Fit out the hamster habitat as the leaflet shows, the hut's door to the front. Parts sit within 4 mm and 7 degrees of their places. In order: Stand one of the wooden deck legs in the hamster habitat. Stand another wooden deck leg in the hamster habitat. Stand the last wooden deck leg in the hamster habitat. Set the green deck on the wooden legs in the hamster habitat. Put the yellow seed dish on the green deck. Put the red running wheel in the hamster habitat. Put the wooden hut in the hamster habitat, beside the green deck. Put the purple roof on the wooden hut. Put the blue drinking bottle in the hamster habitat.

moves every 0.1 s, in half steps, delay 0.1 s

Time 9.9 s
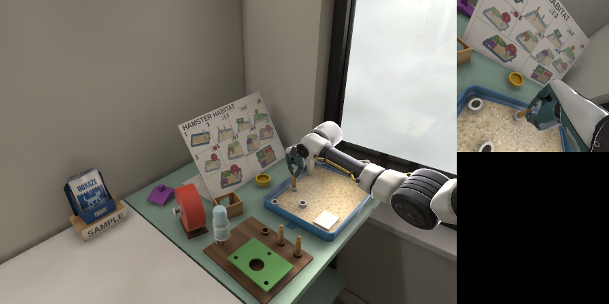C530 R546653473500600508450493587000t515535624i516555626m506545564r490543557l478542552e592606375

R503530492t502506499
hold
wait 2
R501506494t501503499i501496499
R502494496500500500500t500499500i500499500
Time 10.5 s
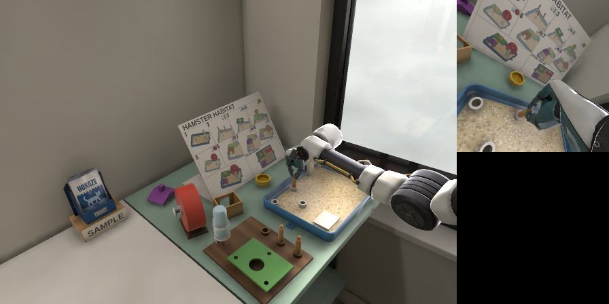C530 R546654472500600508450493586000t515535624i516555626m506544565r490542558l478541553e592607375

R502492498t500498500i500502500
R502488496t500496500i499504500
R501474494t500490500i499513499m500500502r500500502l500500502
R501456488t500485500i499518499m500501504r500500503l500500503
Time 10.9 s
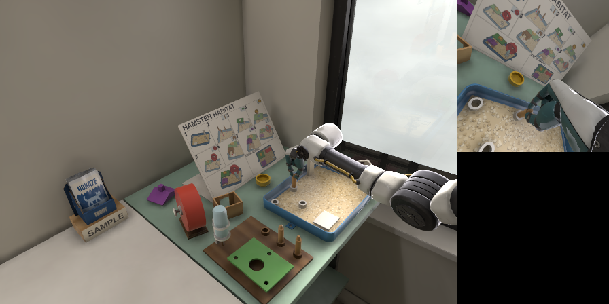C530 R546654473500600508450493586003t515533624i516557626m506544565r490542558l478541553e593607375

R493446467500498500500t500491500i499513499m500500504r500500504l500500503
R482448439500494500500m500501504r500500503l500500503
R471460408498492500500i500500501m500499505
R466470391498490502500i500499500m500500502r500500502
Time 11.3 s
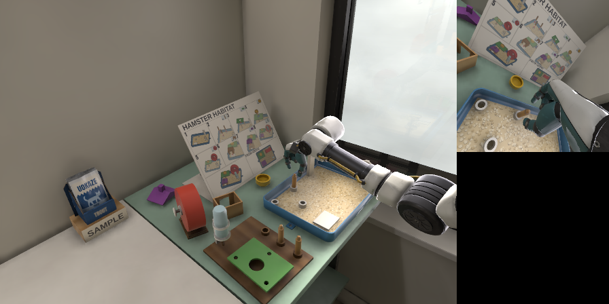C530 R544645465499600508448493585023t515521624i515573625m506545570r490542562l478541556e599613372

R461482379498488502500m500500502r500500502l501500501
R461490379498488500500m500500502
R458496377496488500500m500500502r500499501
R458498377496488500500r500499501l500499501
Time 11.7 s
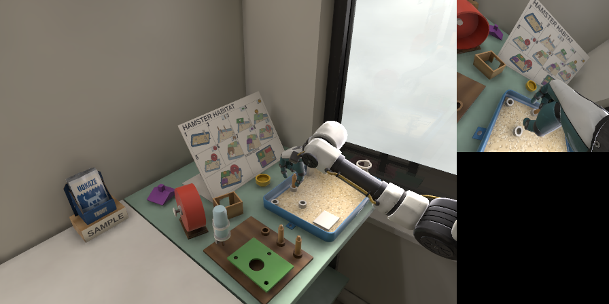C530 R537642444498600508443493582022t515521624i515572625m506544573r490542564l478541558e602623363

R459502379496488502500m500500501
R461506385498490502500r500499501
R464510397498490502500l501500501
R470514412498492500500r500499501l501500501
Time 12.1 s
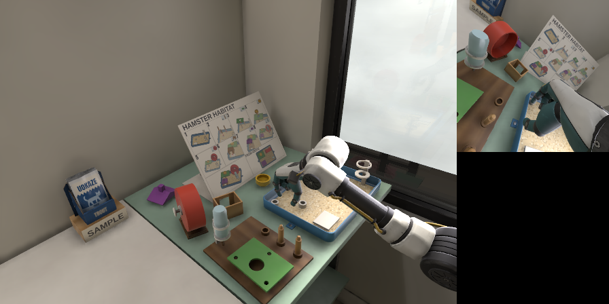C530 R530643422497600506437493577022t515521624i515572625m506544574r490541565l478540559e599631349

R478518438498494500500
R486520457498496500500l500499500
R492514479
hold
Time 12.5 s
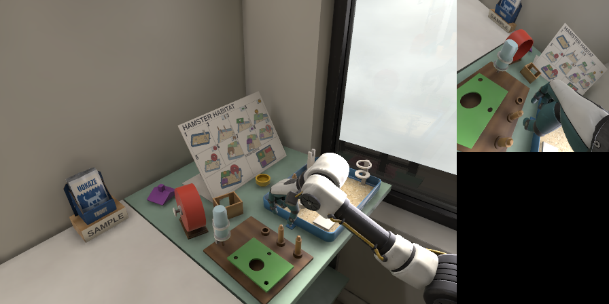C530 R526647411496600505434494575022t515521624i515572625m506544574r490540566l479539559e596634341

hold
hold
R500512498500498500500t500505500i500496500
R498526498
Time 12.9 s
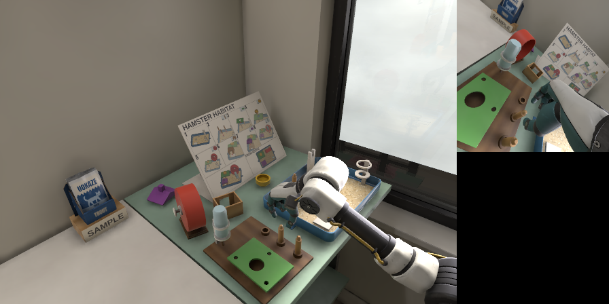C530 R525648410496600505434494575021t515522624i515572625m506544574r490540566l478539559e596634341

R500532498500498500500i500496500
R500522498t500504500i500496500
R500510498i500496500
Rt500504500i500496500
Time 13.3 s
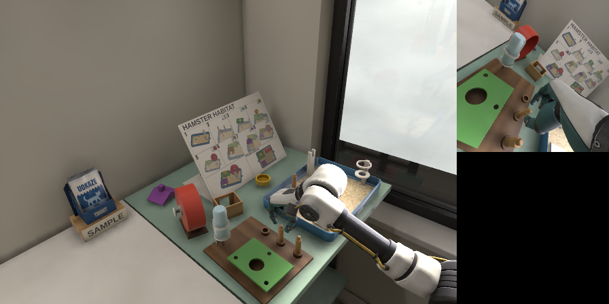C530 R525653411496600504433494574014t515527624i515567625m506544574r490540566l478539559e597635340

Rt500504500i500496500
Rt500504500i500496500
Rt500504500i500496500
Rt500504500i500496500
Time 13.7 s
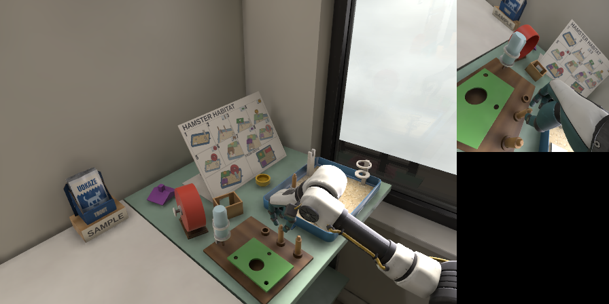C530 R525653411496600505433494574006t515532624i515562625m506544574r490540566l478539559e598635340

Rt500504500i500496500
Rt500504500i501496500
Rt500504500i501495500
Rt500501500i500499500
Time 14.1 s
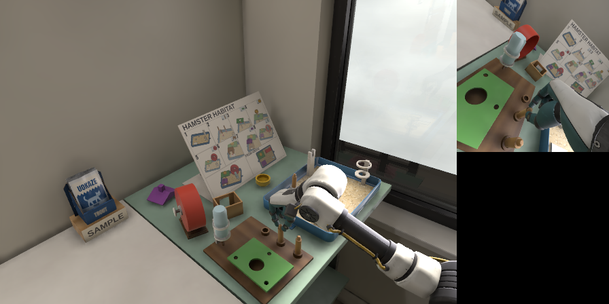C530 R525653411496600505433494574001t515536625i516558626m506544574r490540566l478539559e597635340

Rt500505498i500495498m500500499r500501499
Rt501508497i501492497m500500497r500500497l501500497
hold
Rt501509498i501492498m500500497r500500497l501501497
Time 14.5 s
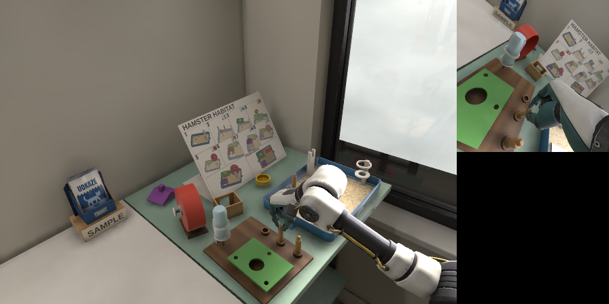C530 R525653411496600505433494574000t515537624i516557625m506544572r490540564l479539558e597635340

Rt501508498m500500497r500500497l501501497
R500488496i501492497m500500497r500500497
R500470496m500500497r500500497l500500498
R507452509m500500497r500501497l500500498
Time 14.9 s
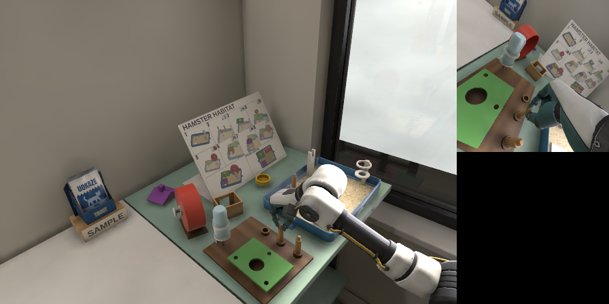C530 R525652410496600505433494574000t515537624i516557625m507544569r490540560l479540554e597635340

R521440530500498500500
R537442557m500500497r500501498l500501498
R552452580500496500500
R559466595
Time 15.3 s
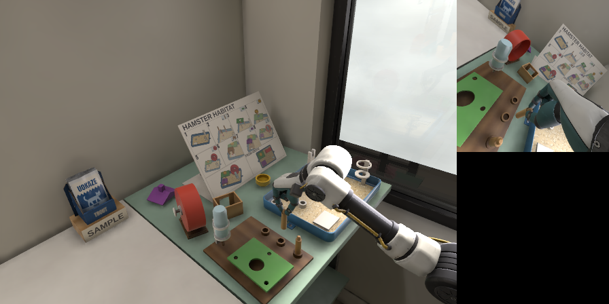C530 R531642420496600505432494573000t515537624i516557625m507544565r490541557l478540552e603630352

R564478601500496500500m500501498r500501499l500501499
R563488599
R561500593502496502500
R552512582r499501499
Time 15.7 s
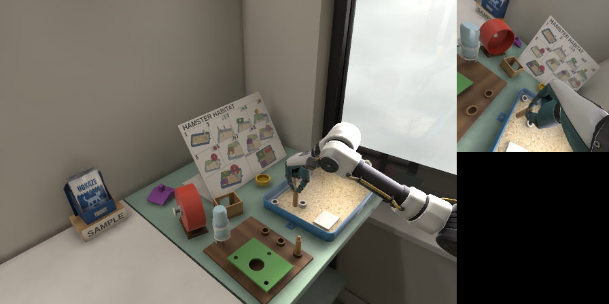C530 R543640439496600504431494572000t515537624i516557625m507546563r490542557l478541551e616619367

R544526566
R530532543502498500500
R516534525
R507524509
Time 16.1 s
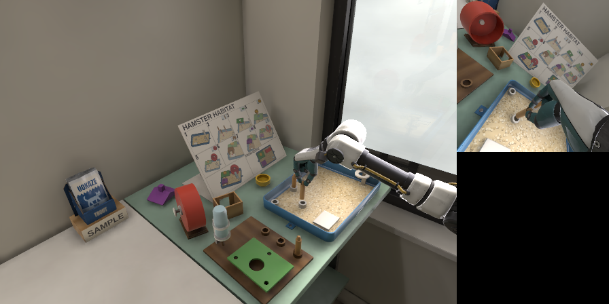C530 R549646450495600505430493571000t515537624i516557625m507546563r490542556l478541551e619616370

R502512500
hold
hold
hold
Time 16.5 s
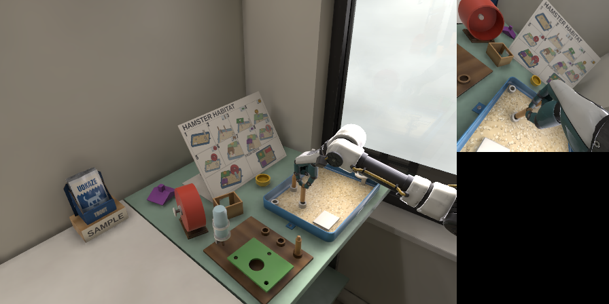C530 R550648450495600505430493571000t515537624i516557625m507546563r490542556l478541551e619616370

R500498496500500498500
R498500496500500496500
R498504498
R500506498
R502506498
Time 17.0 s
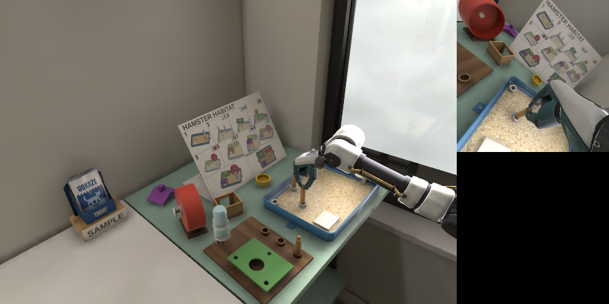C530 R549649450497600505429495571000t515537624i516557625m507546563r490542556l478541551e618617369

R502504498500500500500
hold
hold
R502506496
R501512494i501493498
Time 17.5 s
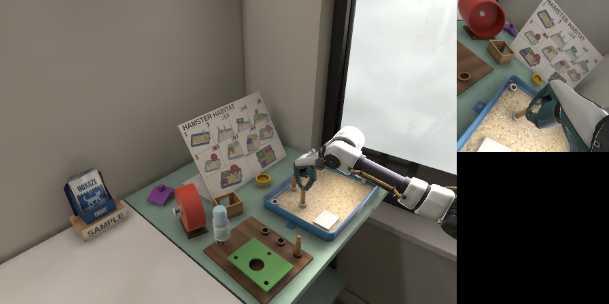C530 R549650450497600505429495571000t515537624i516557625m507546563r490542556l478541551e618617369

R503518494i501494498m500499500
R502520496t501507498r500500501l500500501
R502524496t501506498m500499501
R502526496l501500501
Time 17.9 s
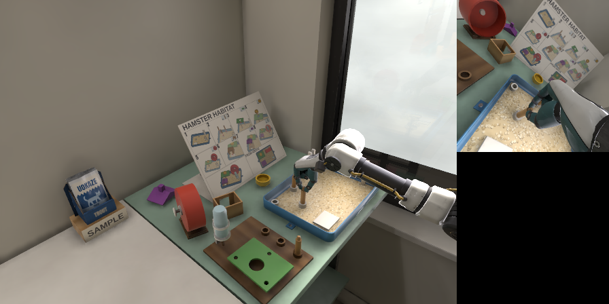C530 R550652450497600505429494571000t515537624i516558625m507545563r490542557l478542551e618618368

R502530496
R502532496
Rt501505499m500500501
R502520496
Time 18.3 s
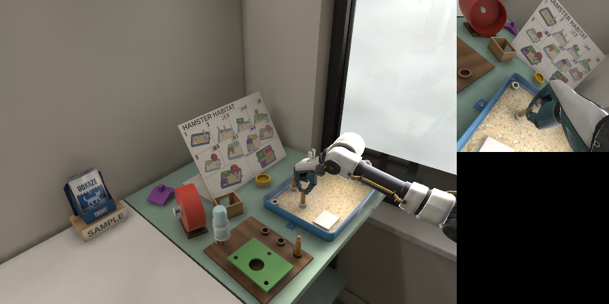C530 R550654450496600506429493571000t515538624i516558625m507544564r490542557l479542552e617619368

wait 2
R502510496500500500500
R500500498
R500494498
R500490498500500500500
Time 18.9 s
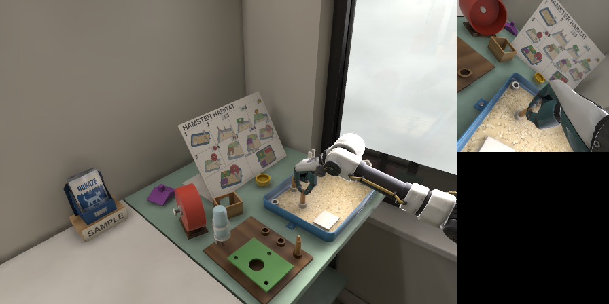C530 R550654450496600506429493570000t515538624i516558625m507544565r490542557l479542552e618619368

R500490496
Rt501506498r500500501l500499501
Rt501504499i500496499m500500501
Rm500500502r500499502l500499502
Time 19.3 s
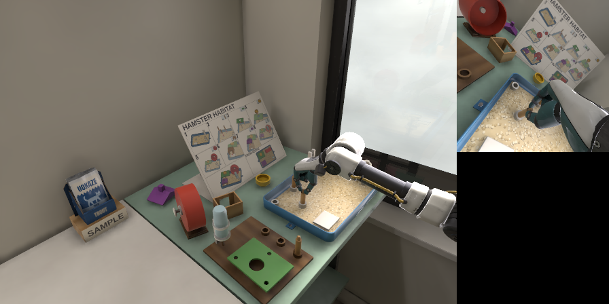C530 R549653450496600506429493570000t516537624i516558625m507544565r490542558l478541553e618618368

hold
Rt500502499i500498499
R500496498t499500500i500499500m500500499r500501499l500500499
Rt500498500i500502500
R500494498t500496500i500504500
R502484496t500489500i499511500m500500501r500499501l501500501
R502468496t499486500i499513500m500501503r500498504l501499503
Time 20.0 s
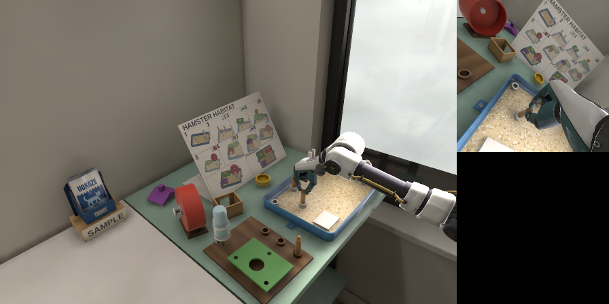C530 R549653450496600506429493570002t516535624i516559625m507544566r490542558l478540553e618618368

R498452480m499501504r500499505l501498503
R490446457500502500500m499501504r500499504l501498503
R483452423r500499503l500500502
R475466400498504500500m500500502r500500502l500500502
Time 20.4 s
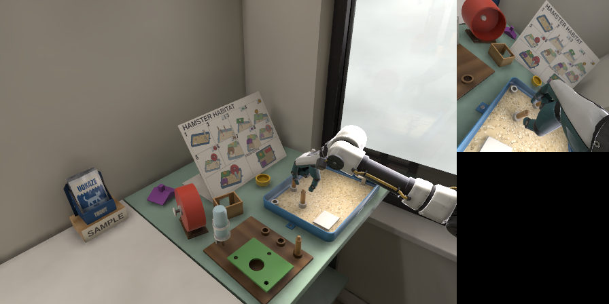C530 R548645445496600506430493571023t515521624i515572625m506545570r490540563l479538557e621618368

R469478382r500500502
R467488379498504502500m500500502l500500502
R465496379
R465502381498504500500m500499501
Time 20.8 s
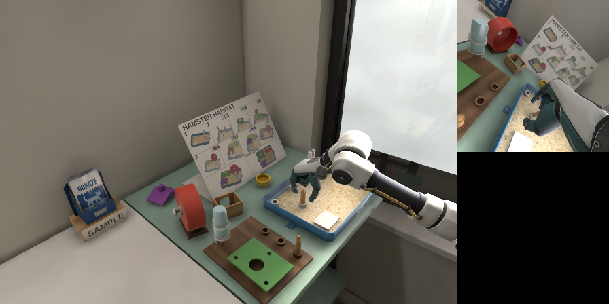C530 R543642424495600506432492573023t515521624i515573625m506545572r490540566l478538559e620627357

R468506391m500499501
R473512406
R479518428498502500500m500499501
R483524449
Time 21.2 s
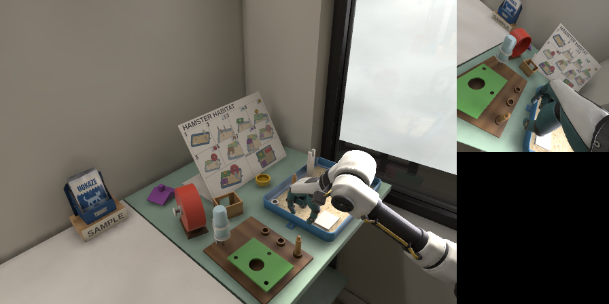C530 R537643404496600505433493574023t515521624i515573625m506544573r490540566l478539559e609637339

R489520471m500500501
R495510486
hold
R500498498
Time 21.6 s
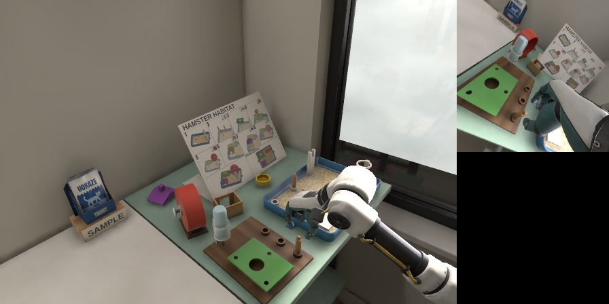C530 R535647399495600505433493574023t515521624i515573625m506544574r490540566l478539559e607638334

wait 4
R498498498
hold
hold
hold
R500514498t500505500i500495500
R498528498
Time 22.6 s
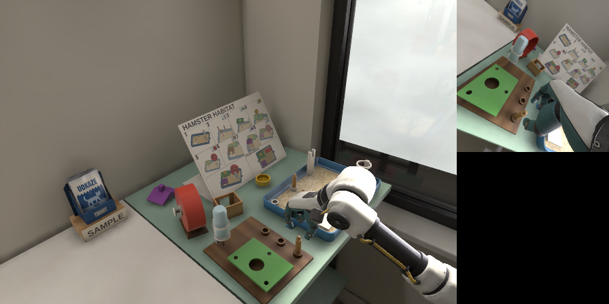C530 R535648399495600505433493574021t515522624i515572625m506544574r490540566l478539559e607638333

R500532498500500498500t500505500i500495500
R498522498t500504500i500495500
Rt500504500i500495500
Rt500504500i500495500
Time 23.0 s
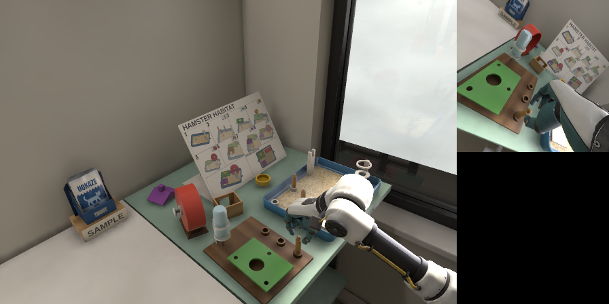C530 R535653399496600504433494574012t515528624i515565626m506544574r490540566l478539559e608639331

Rt500504500i500495500
Rt500504500i500494500
Rt500504500i501494500
R500498498t500504500i501494500
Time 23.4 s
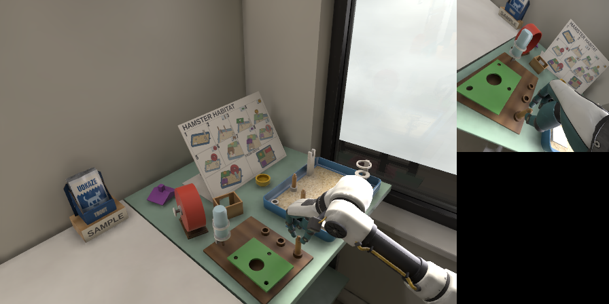C530 R535653399496600505433494574004t515533624i516559626m506544574r490540566l478539559e608639331

Rt500504500i501494500
Rt500502500i501494500
Rt500504499i500495498
Rt501508497i501492496m500500497r500500498l501501498
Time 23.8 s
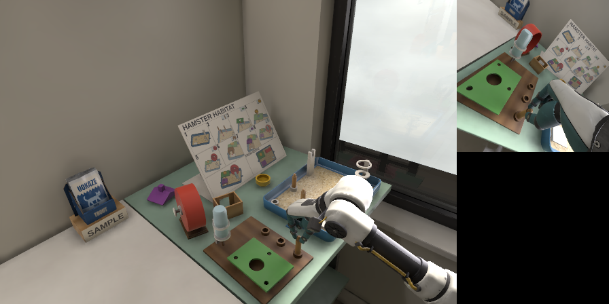C530 R535653399496600505433494574001t515534625i516555626m506544574r490540566l478539559e608639331

Rt501510497r500500497l501501497
Rt501511497i501491497m500500497
Rt501510497m500500497r500500497l501500498
R500496498t501509498m500500497r500500497l501500498
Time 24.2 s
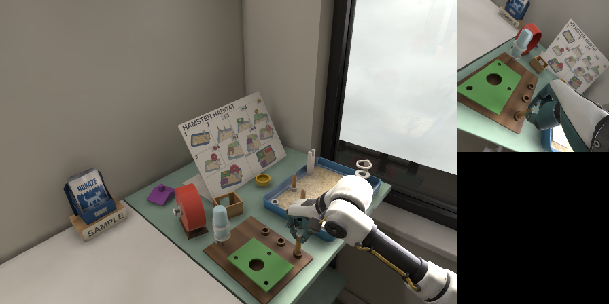C530 R535653399496600505433494574000t515536624i516555626m506544571r490540563l479540557e608639331

Ri502490497m500500497l500500498
R500488498m500500497r500500497l500500498
R500472498
R497454510t502509497m500500497r500501497l500501498
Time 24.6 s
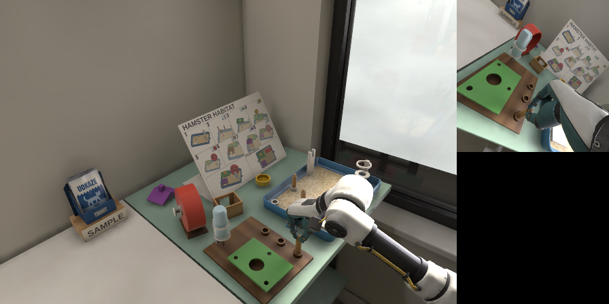C530 R535651399496600505433494574000t515535625i517555626m506544567r490540559l479539554e607639332

R493444533
R490444561500498500500m500500497l500501498
R486456588m500501498r500501499
R484468604500498498500
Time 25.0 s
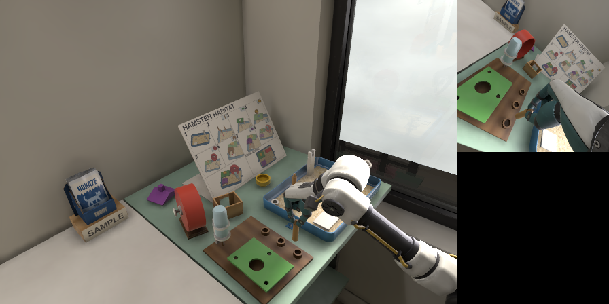C530 R534643407496600505433494574000t515535624i517555626m506544564r490541557l478541552e606636340

R482476610502498500500
R482482608502496500500m500500499r499501499l500501499
R482488610
R482496608502498500500
